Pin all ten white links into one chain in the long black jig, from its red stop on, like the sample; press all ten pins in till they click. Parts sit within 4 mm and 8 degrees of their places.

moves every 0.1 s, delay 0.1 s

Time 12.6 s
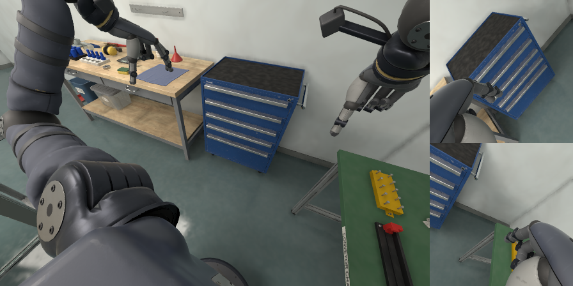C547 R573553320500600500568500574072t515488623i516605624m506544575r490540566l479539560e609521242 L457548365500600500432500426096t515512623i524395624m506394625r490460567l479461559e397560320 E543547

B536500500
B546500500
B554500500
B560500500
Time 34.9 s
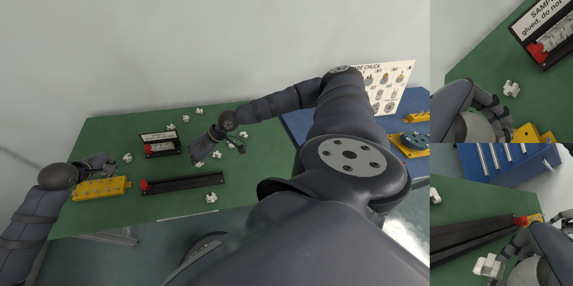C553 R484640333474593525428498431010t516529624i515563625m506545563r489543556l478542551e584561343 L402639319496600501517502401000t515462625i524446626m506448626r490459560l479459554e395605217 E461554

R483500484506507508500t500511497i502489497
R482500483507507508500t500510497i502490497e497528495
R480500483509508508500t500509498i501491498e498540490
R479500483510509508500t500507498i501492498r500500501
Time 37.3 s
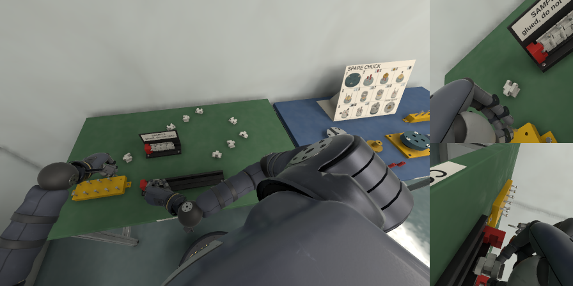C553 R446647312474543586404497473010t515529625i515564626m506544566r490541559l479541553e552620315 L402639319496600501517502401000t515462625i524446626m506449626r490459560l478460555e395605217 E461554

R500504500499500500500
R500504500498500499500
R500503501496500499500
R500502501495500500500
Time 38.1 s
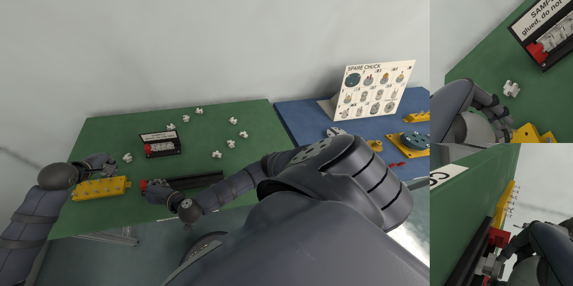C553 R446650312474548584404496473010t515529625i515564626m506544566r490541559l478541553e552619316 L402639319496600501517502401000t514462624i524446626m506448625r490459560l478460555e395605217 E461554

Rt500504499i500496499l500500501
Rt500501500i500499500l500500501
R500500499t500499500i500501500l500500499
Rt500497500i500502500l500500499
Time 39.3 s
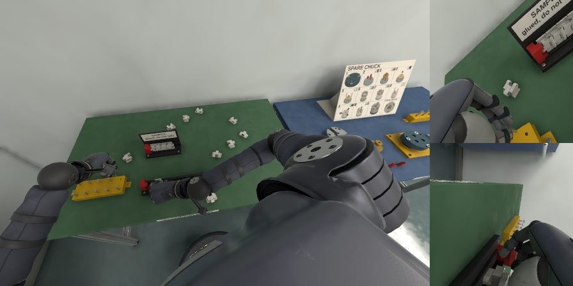C553 R447653310452562562421500439026t515520625i515577625m506544573r490541563l479539557e558607330 L402639319496600501517502401000t515462624i524446626m506448625r490459560l478460555e395605217 E461554

R490501499
R487500498r500499501l500500502
R487500498r500499501
R487500498
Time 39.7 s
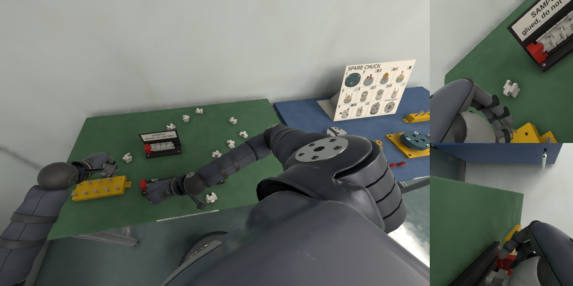C553 R443654309450565558424500435024t515520625i515575625m506543574r490541565l478539559e555604334 L402639319496600501517502401000t515462624i524446626m506448625r490459560l478460555e395605217 E461554

R488500498
R491500499
R493500499
R495500499 Lt502495499i499504498m500501500
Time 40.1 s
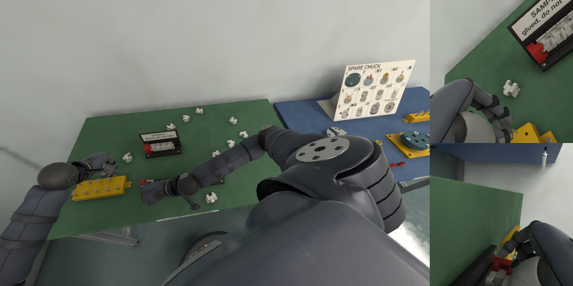C553 R439654308450565558424500435024t515520625i515575625m506543574r490540566l478539560e550605333 L402639319496600501517502401000t515462624i524446626m506448625r490459560l478460555e395605217 E461554

R498500500t499500499
R504500502
R510497502
R514490498t498501500
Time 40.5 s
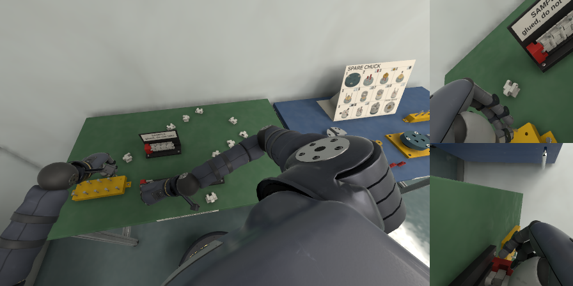C553 R439654308450565558424500435024t515520624i515575625m506543574r490540566l478539560e549605333 L402639319496600501517502401000t516462625i524446626m506448626r490459560l478460555e395605217 E461554

R513486495t499500500e509491506
R508491497e504493505
Rt501500500e501497502
R500500500
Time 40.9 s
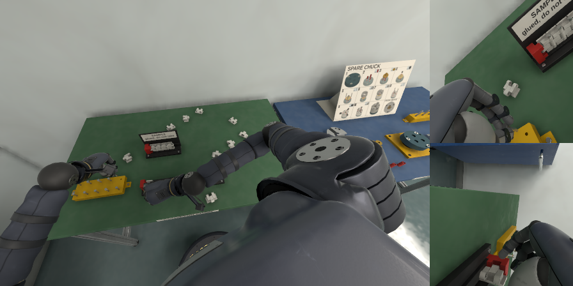C553 R443650307450564558424500435024t514520624i515575625m506543574r490540566l478539560e553603335 L402639319496600501517502401000t516462625i524446626m506448626r490459560l478460555e395605217 E461554

hold
R501497500t500494500i500506500
R504488499
R508477501
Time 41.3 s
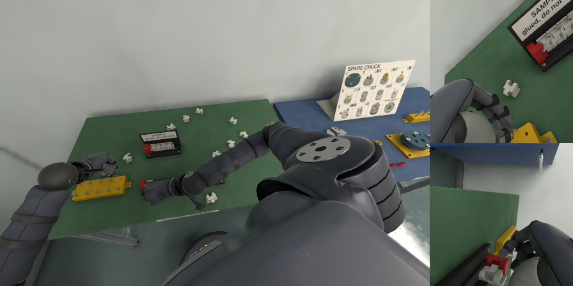C553 R444649307450565558424500435028t515517624i515577625m506543574r490540566l478539560e553602335 L402640319496600501517502401000t516462625i524446626m506448626r490459560l478460555e395605217 E461554

R511465506499500499500
R511458514498500498500
R507458527497499498500
R503463538497499497500
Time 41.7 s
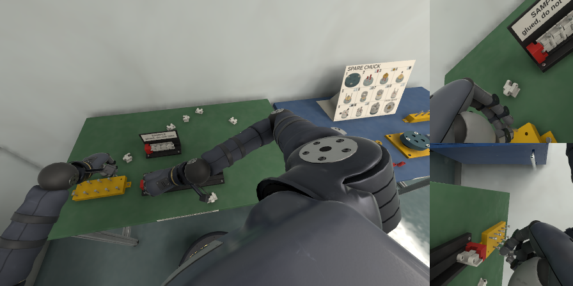C553 R448634311451566556425500434033t515514624i515580625m506543574r490540566l478539560e556594341 L402640319496600501517502401000t516462625i524446626m506448626r490459560l478460555e395605217 E461554

R499469545496500496500
R498475548496500496500
R497481551496500496500
R497486553495500496500
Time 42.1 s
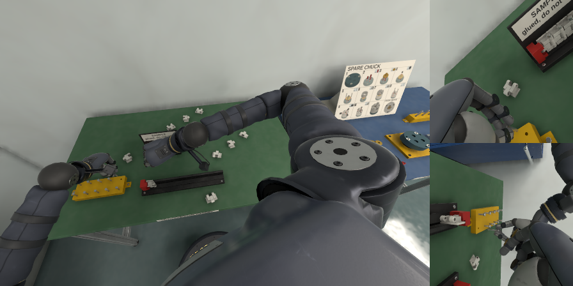C553 R448621331454572553425501434033t515514624i515580625m506543574r490540566l478539560e561575349 L402640319496600501517502401000t516462625i524446626m506448626r490459560l478460555e395605217 E461554

R497491555495500496500
R497496555495500496500 Lt500495498
R497502555495500496500
R497507554495500496500
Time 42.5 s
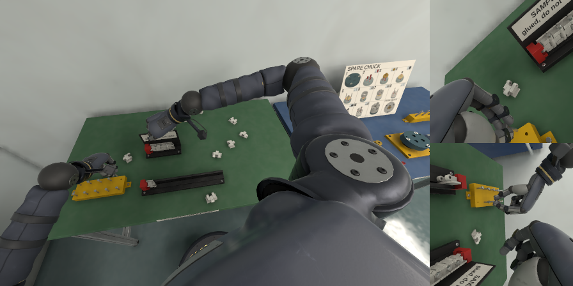C553 R447619354458578547425500434033t515514624i515580625m506543574r490540566l478539560e560560352 L402639319496600501517502401000t515462624i524446626m506448626r490459560l478460555e395605217 E461554

R497513552495500496500
R498520549495500496500
R498526547496499497500
R498531544497499497500
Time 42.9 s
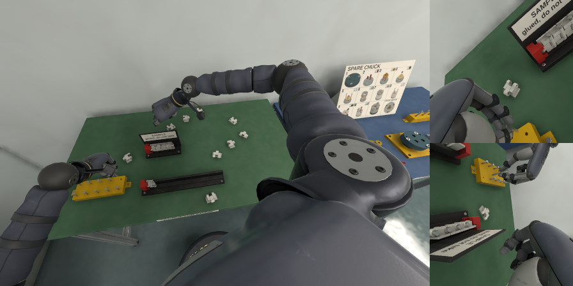C553 R446625376463583541425500434033t515514624i515580625m506543574r490540566l478539560e554562353 L402639319496600501517502401000t515462624i524446626m506448626r490459560l478460555e395605217 E461554

R497536540498500497500
R496539533498500497500
R496541522e467523493
R497538512e474518493
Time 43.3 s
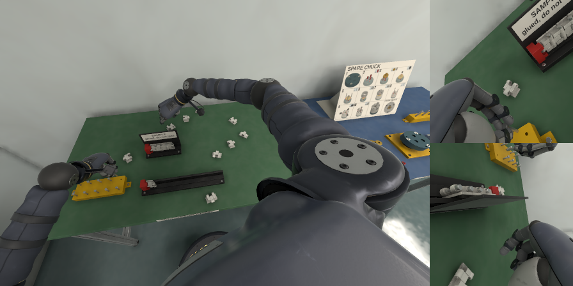C553 R444641391466587537426499433033t515514624i515580625m506543574r490540566l478539560e541574351 L402640319496600501517502401000t515462624i524446626m506448626r490459560l478460555e395605217 E461554

R499529506e483515493
R500518502500501499500
R500508501
hold
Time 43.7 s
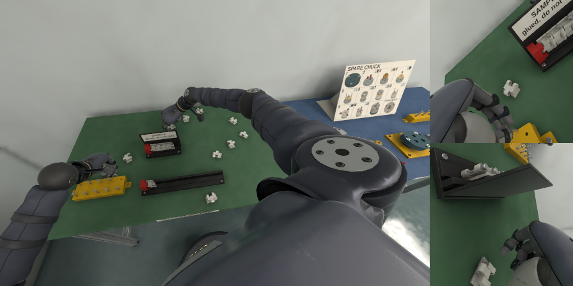C553 R444652394467587537426500433033t515514624i515580625m506543574r490540566l478539560e532580348 L402639319496600501517502401000t515462624i524446626m506448626r490459560l478460555e395605217 E461554

hold
hold
hold
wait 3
R499503502t500505500i500495500
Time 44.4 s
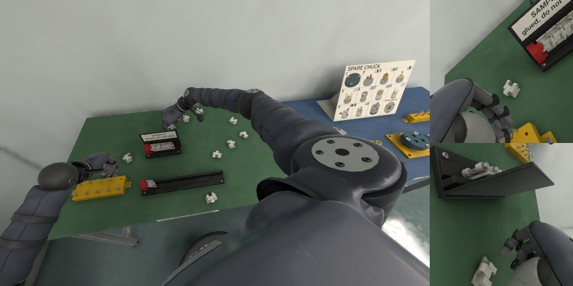C553 R444652394467587537425500433033t515514624i515580625m506543574r490540566l478539560e532581348 L402640319496600501517501401000t515462624i524446626m506448626r490459560l478460555e395605217 E461554

R497508504500501501500
R496511505t500505500i500495500
R496510505501501500500t500504500i500495500
R497508503i500495500
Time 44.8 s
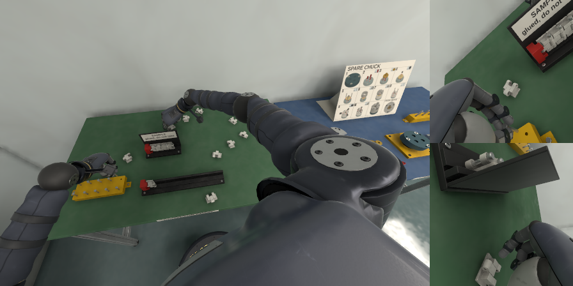C553 R443656396467587537425500434026t515519624i515575625m506543574r490540566l478539560e528583346 L402640319496600501517501401000t515462624i524446626m506448626r490459560l478460555e395605217 E461554

R498505501t500503500i500495500
R499502500t500503500i500495500
Rt500503500i500495500
Rt500503500i500495500
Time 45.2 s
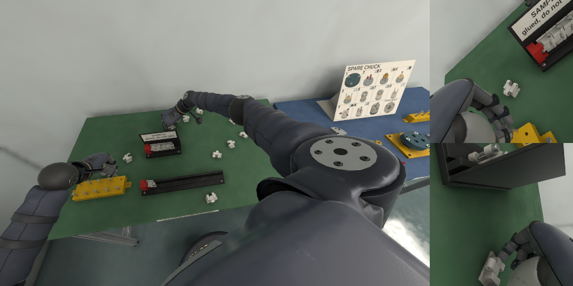C553 R442658396467586538425500434019t515522624i515569625m506543574r490540566l478539560e524584345 L402640319496600501517502401000t515462624i524446626m506448626r490459560l478460555e395605217 E461554

Rt500503500i500495500
Rt500501500i500498499
Rt501505499i501494498m500500499r500500499l501501499
Rt501510498i502490497m500500497r500500497l501500497
Rt501511498 Lt501496499m500502499
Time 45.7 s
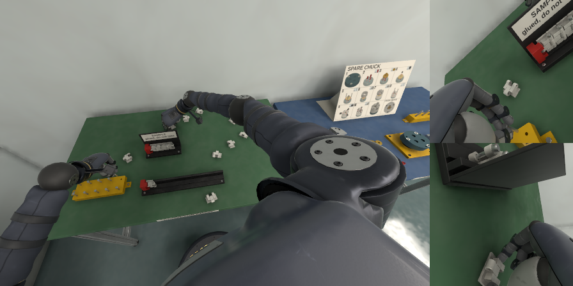C553 R442658396467586538425500434017t515523624i515567625m506543574r490540565l479539560e525584345 L402640319496600501517502401000t515462624i524446626m506448626r490459560l478460555e395605217 E461554

R500496500t501511498i501490498m500500497r500500497l501500497
R500491500m500500497r500500497l501500497
R500483500m500500497
R500479500m500500497r500500497l500500498
